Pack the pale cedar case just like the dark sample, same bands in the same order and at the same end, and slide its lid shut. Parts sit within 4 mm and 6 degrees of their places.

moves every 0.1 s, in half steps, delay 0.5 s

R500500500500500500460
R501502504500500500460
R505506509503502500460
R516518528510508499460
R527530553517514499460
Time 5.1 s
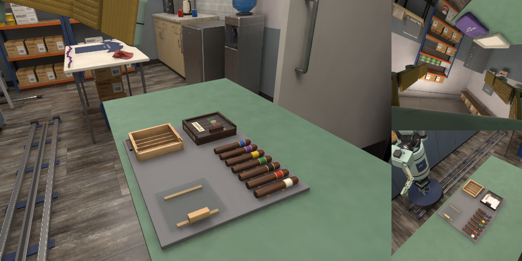C529 R477500280571517432564524573176e379374339

R541542578526520496460
R548552593536528493460
R553558602545532491460
R555560608549534490460
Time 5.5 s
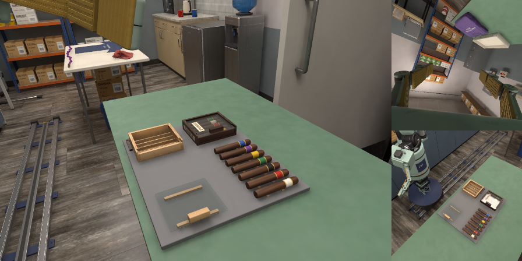C529 R477501281570518431565522573142e379374339

R553560605553534489460
R555560605556536486460
R555560605561536485500
R555560605564538485500
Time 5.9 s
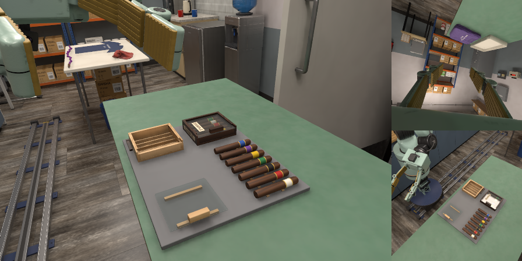C529 R486511298559529425577504563084e386378351

R553558602565538484500
R556558602568538484500
R554556601568540484500
R554556601568542484500
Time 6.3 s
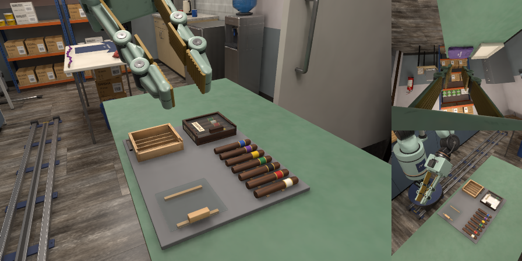C529 R498524321542552426591476535026e394384363

R554560601566542485500
R554558601568542487500
R557558601566542488500
R556558600563544488500
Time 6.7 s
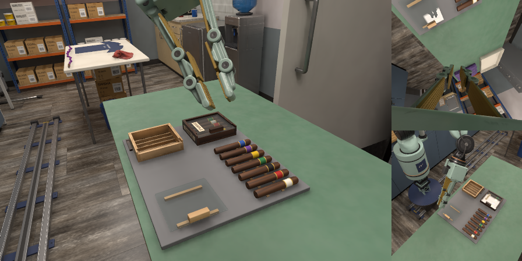C529 R509536343530577443591459491022e401389367

R553556596560544491500
R549554592556542492500
R542544577549536493500
R532536559539528493500
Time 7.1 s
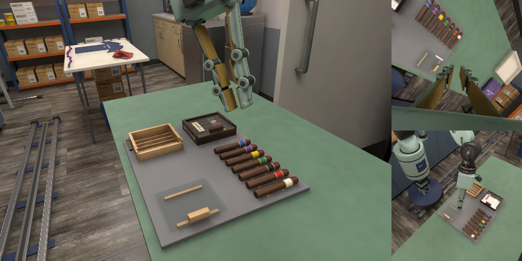C529 R521549366524593472575464445022e410396367

R520522536527518495500
R510514515516508497500
R501504502509502498500
hold
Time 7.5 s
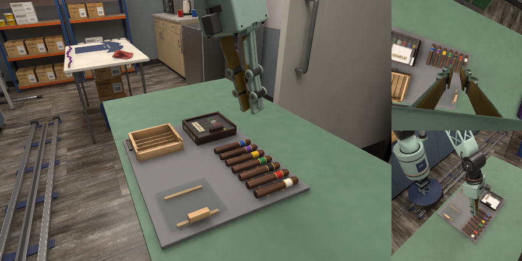C529 R532560387525597500550487414022e420404366

hold
hold
hold
hold
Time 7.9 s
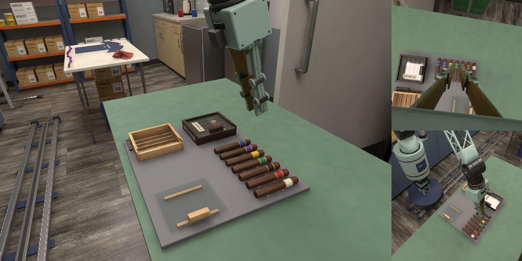C529 R537565395528595511539499408022e424408366

hold
R500508500e500508500
R500522500e500522500
R500540500e500538500
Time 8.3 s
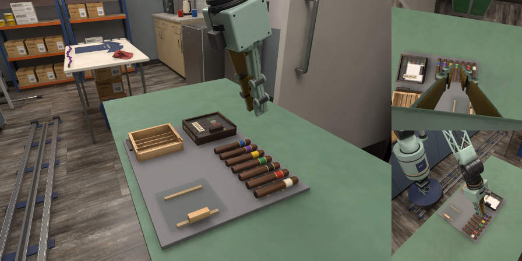C529 R536565394529595512539500408022e424408365

R500550500e503546500
R500554500e504548502
R500548500e503544500
R500542500e500542500
R500540500e499540498
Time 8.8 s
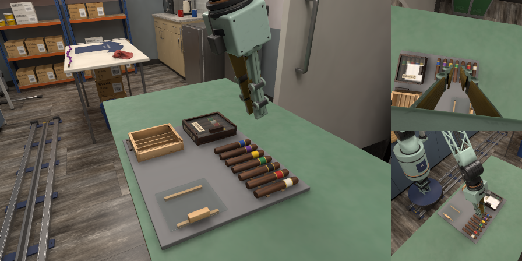C529 R536568394529595512539500408022e424410365

R500540500e500542500
R500542500e500542500
R500542500e500542500
R500542500e500542500
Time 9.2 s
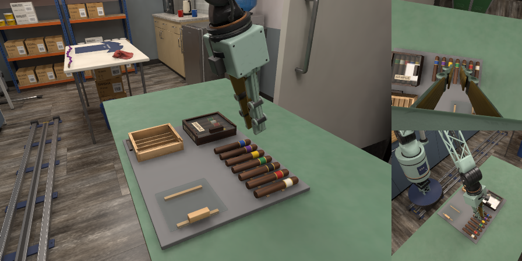C529 R536579394529595512539500408022e425420365

R500542500e500542500
R500536500e497538500
R500524500e493532498
hold
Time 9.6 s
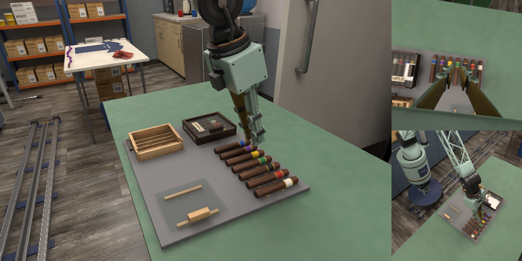C529 R536587394529595512539500408022e425429365

hold
hold
hold
hold
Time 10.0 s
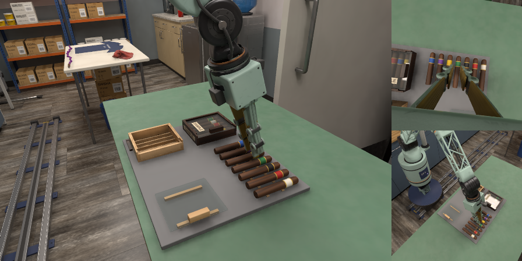C529 R536596394529595512539500408022e425437365

R500506497
R500514494
R500526494
R500532497
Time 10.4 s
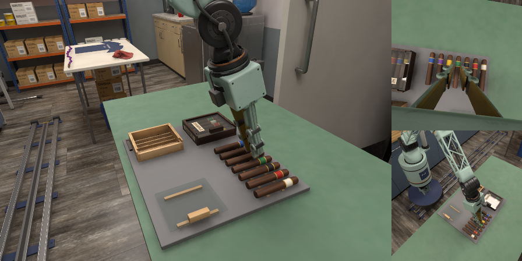C529 R536596394529595512539500408022e424439365

R502534499
R499530498
R500520500
R500512500
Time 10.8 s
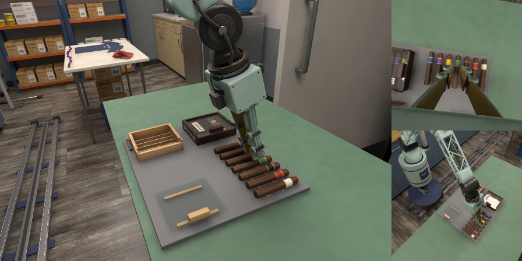C529 R536598393529595512539500408022e425440365

hold
hold
hold
R500500500500500500494
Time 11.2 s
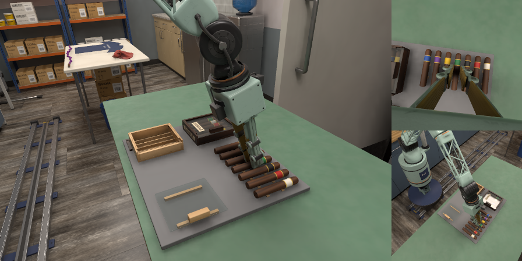C529 R536604393528595512539500408022e428443365

hold
hold
hold
hold
R500502500500500500496
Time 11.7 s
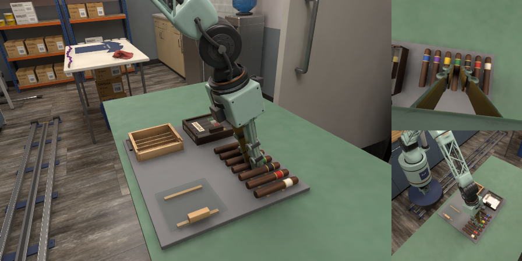C529 R536605393529595512539500408022e428444365

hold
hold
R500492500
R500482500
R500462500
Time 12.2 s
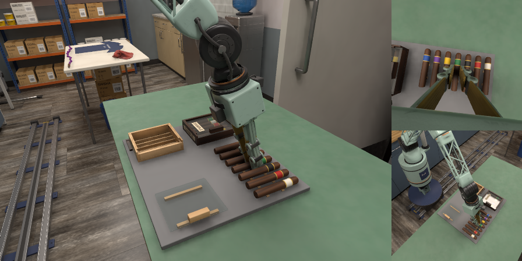C529 R536605393529595512539500408019e428444365

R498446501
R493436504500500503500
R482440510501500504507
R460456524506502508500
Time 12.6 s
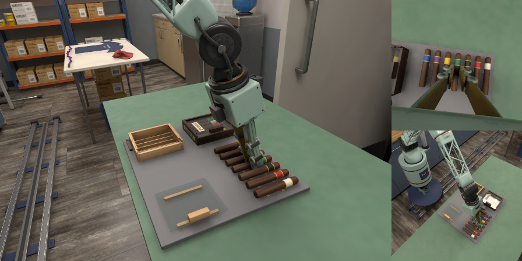C529 R536604393529595512539500408019e428443365

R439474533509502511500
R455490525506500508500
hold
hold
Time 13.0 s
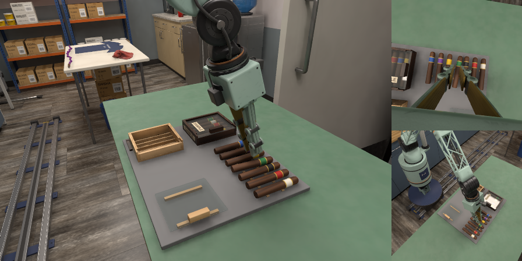C529 R535593394528595512539500408015e423438364

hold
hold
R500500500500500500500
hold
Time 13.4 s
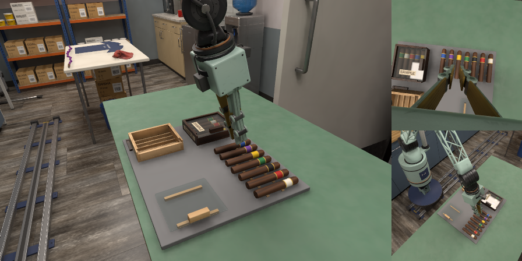C529 R526588399525596516538506408016e417432365

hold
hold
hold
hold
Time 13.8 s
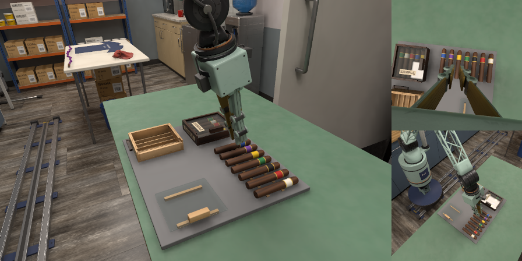C529 R526588399524596516538506408016e417433365

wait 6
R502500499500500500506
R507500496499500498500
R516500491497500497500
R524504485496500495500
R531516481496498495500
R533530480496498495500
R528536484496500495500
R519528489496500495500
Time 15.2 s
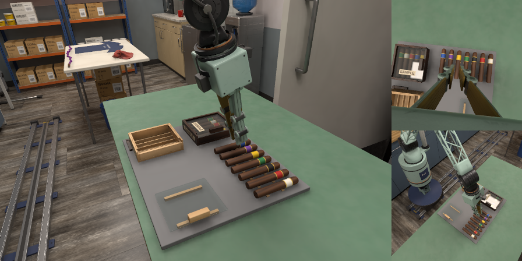C529 R527588398525596516538506408022e417433365

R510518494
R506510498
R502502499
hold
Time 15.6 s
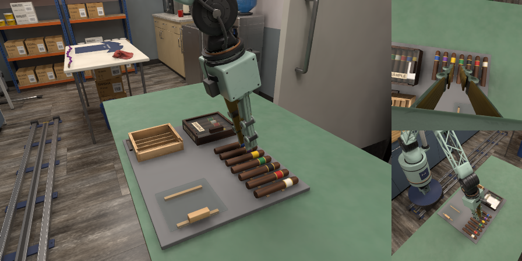C529 R533591395526595514539503408022e421436364

hold
hold
hold
R500506500
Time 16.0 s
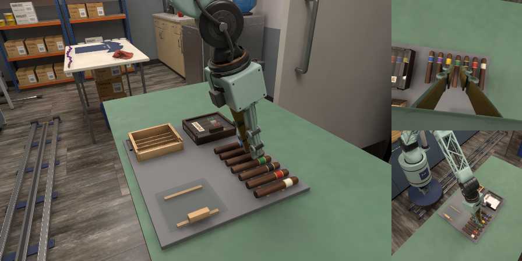C529 R536596393528595512539501408022e424439364

R499514498499502498500
R499526498
R500532500
R500534500
R500532500
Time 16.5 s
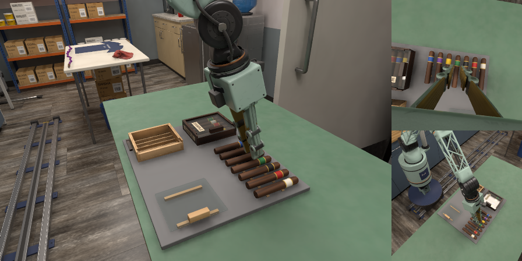C529 R536596393528595512539500408022e424439364

R500520500
R500512500
hold
R500502500
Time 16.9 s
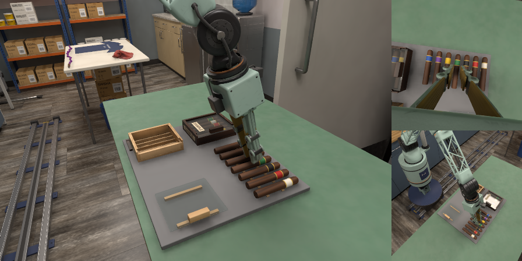C529 R536601393529595511538500408022e427442365

hold
R500500500500500500493
hold
hold
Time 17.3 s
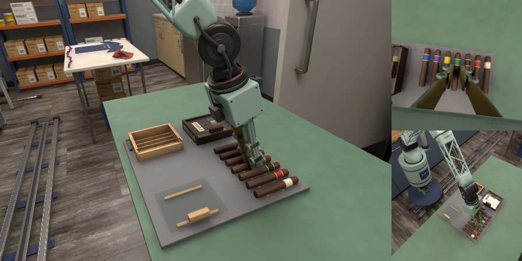C529 R536605393529595511538500408022e428443365

hold
hold
hold
hold
hold
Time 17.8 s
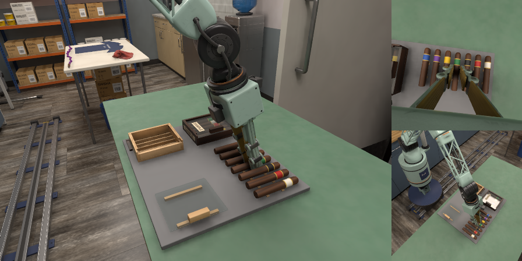C529 R536606393529595511538499408022e428443365

R500492500
R500482500
R500462500
R498446501
R493436504501500502500
R482440510503500503500
R460456524506500508500
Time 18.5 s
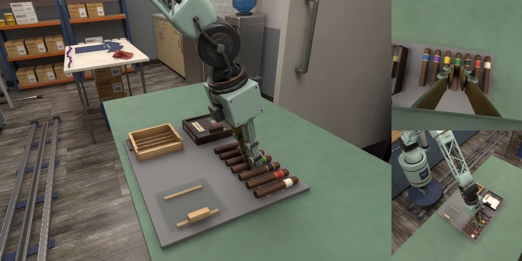C529 R536605393529595511538499408019e428443365

R435474537510500512500
R417486547513500515500
R408490552516500515500
R404492553517500517500
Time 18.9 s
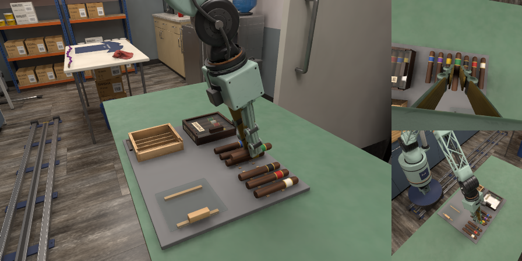C529 R535593393529595512538500408019e423438364

R402496555517500520500
R402498555518500521500
R402502555518500521500
R402502555517500520500
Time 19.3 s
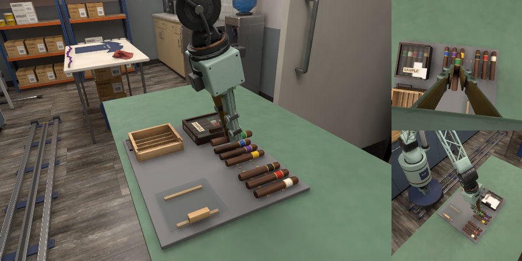C529 R518587403522596520537510408019e413429365

R402504555517500520500
R404508553518500518500
R405508552518500518500
R409510551517500517500
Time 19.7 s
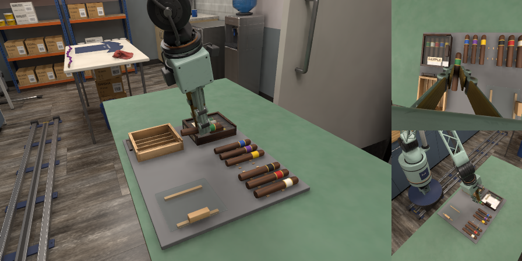C529 R500587413513595529534523409019e407425366

R415512549514500517500
R430510538513500515500
R451508526510500512500
R473504515
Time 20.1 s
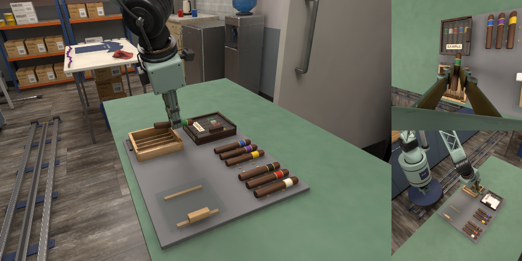C529 R477588426503592540529538412019e401421369

R487504509
hold
hold
hold
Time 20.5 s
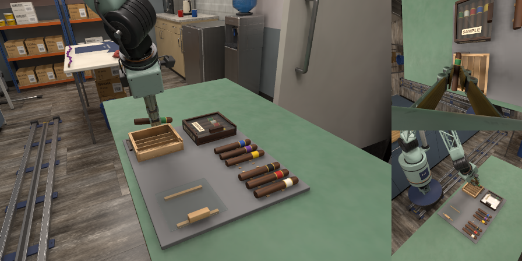C529 R464589434496588547525546415019e400421371

hold
hold
R499506498
R497514497
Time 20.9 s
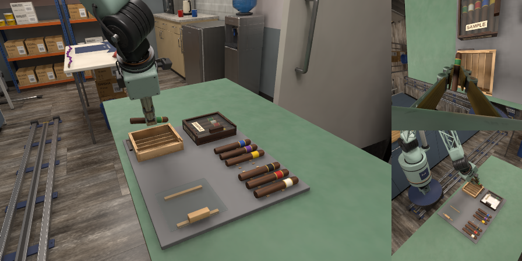C529 R461590436494587548524548416019e400421372

R497524497501498502500
R499528498
R500530500
R500528500
R503522500
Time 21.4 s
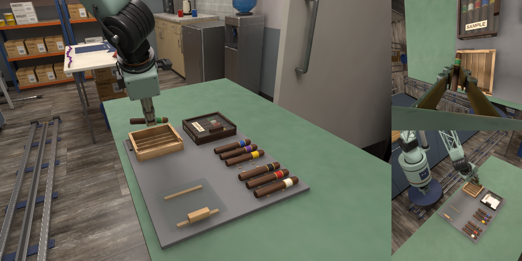C529 R461591435494587548524548416019e400421372

R504514502
hold
R501502502499500498510
R500500500499500498504
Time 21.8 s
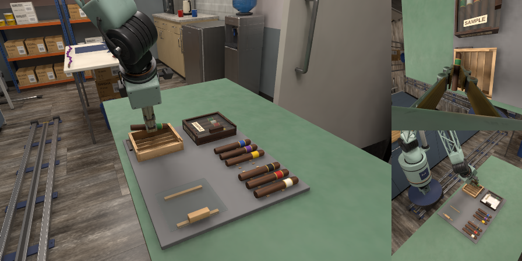C529 R461598435493587549525549417019e406425373

hold
hold
hold
hold
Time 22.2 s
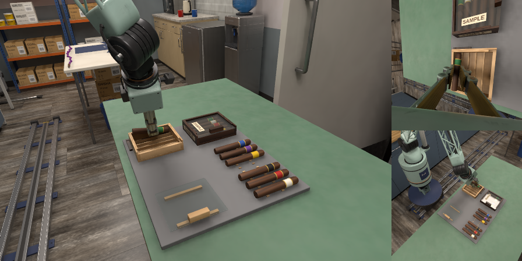C529 R461599435493587549525549416019e407427373

hold
R500494500
R500484497
R502468493
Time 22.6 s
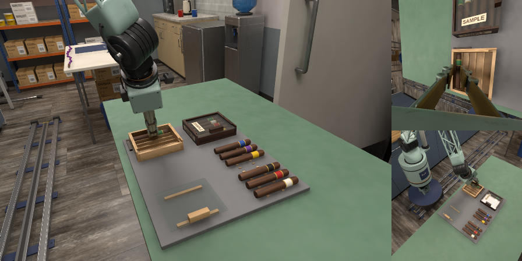C529 R461599435493587548525549416023e407426374

R508458488
R525462476497500497500
R545474464495500494500
R567484449494500492500
R582492438491500489500
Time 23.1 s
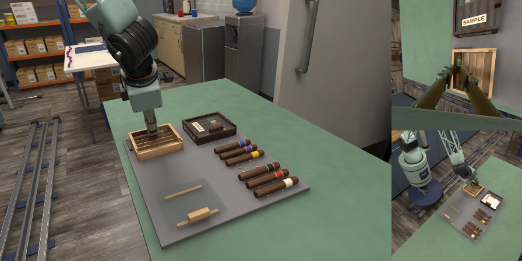C529 R461597435493587548525548416023e404424372

R588500433488500489500
R589500435487500488500
R592502432486500486500
R590502433487500485500
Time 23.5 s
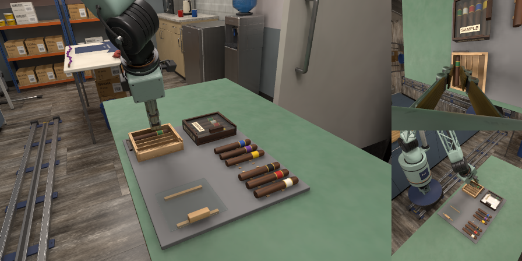C529 R466590430496588547526546415023e402422369

R592504435487500485500
R590506433487500485500
R590508433484502485500
R590510433484502485500
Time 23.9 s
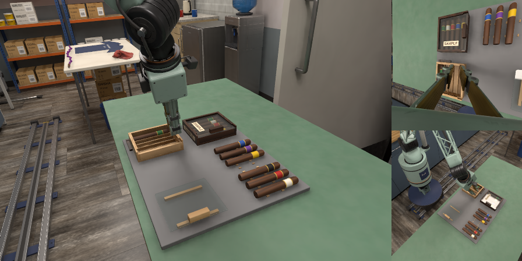C529 R486589415502592540530538412023e408425362

R589510435484500485500
R592512432486500483500
R592514435486500483500
R590514433486500483500
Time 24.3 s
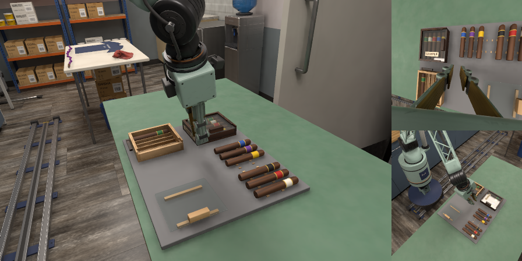C529 R503590402508594534534529410023e413428359

R586516437484500485500
R579514441486500483500
R565512453488500486500
R547510465491502489500
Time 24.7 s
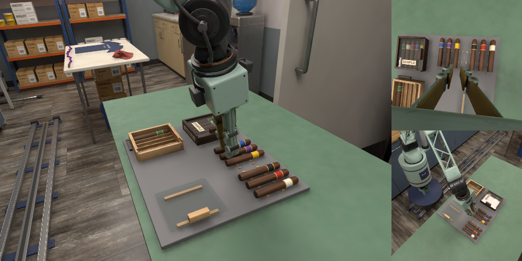C529 R522592388516595525536518408023e420434355

R527506482494502492500
R512504492
R503500497
R500502500497500497500
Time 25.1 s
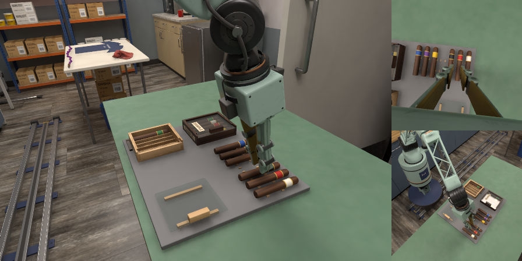C529 R540595374524596517538506408023e427440352

hold
hold
hold
R501506502
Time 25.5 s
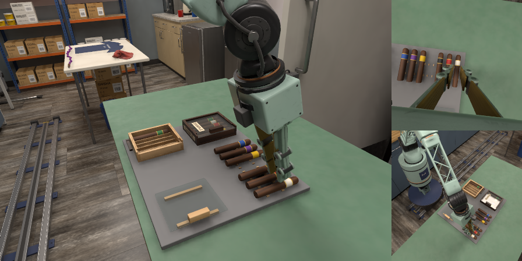C529 R546596369528595513538501408023e430443350

R501514502
R500526500
R500532500500498500500
R500534500
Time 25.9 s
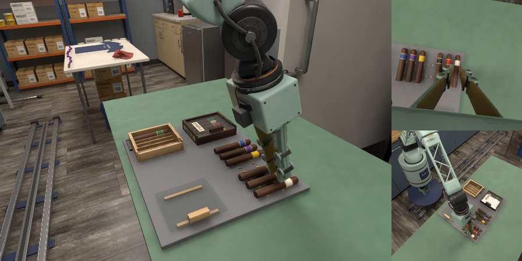C529 R546596369529595512538500408023e429443351

R500532500
R500520500
R502512499
hold
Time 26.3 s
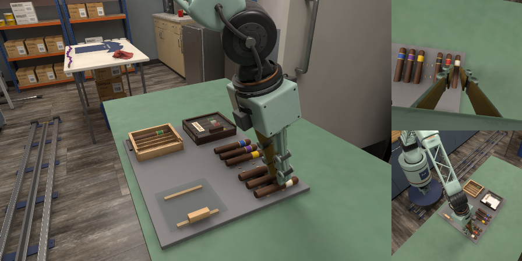C529 R547599369529595512538500408023e431444351

R500502500
hold
R500500500500500500493
hold
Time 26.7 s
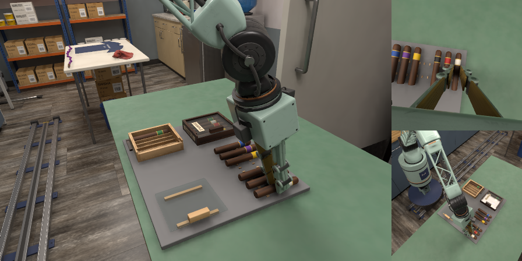C529 R547605369529595512539500408023e434447351

hold
hold
hold
hold
R500500500500500500496
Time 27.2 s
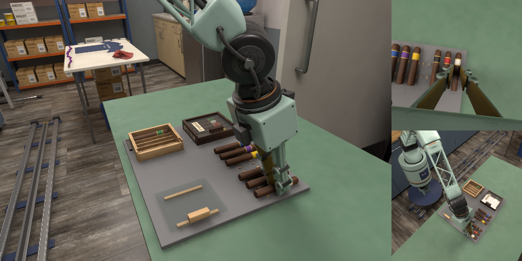C529 R547606369529595512539500408023e434448351

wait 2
R500492500
R500480500
R498458501
R498440501
R490434506
R479442515503502503500
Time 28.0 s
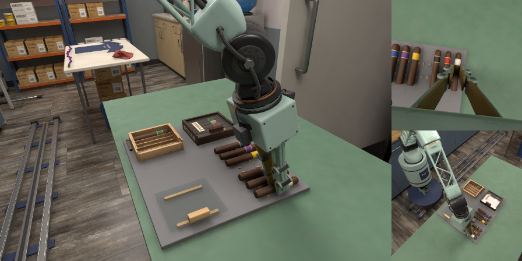C529 R547605369529595512539500408019e434447351

R455460533504502505500
R432478550505500509500
R414490563506502510500
R410494567508502512500
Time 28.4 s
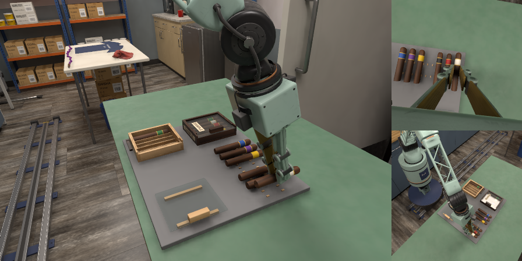C529 R546596369529595512539500408019e430443351

R405496568508500512500
R405498568509500513500
R405498568509500513500
R406500569509500513500
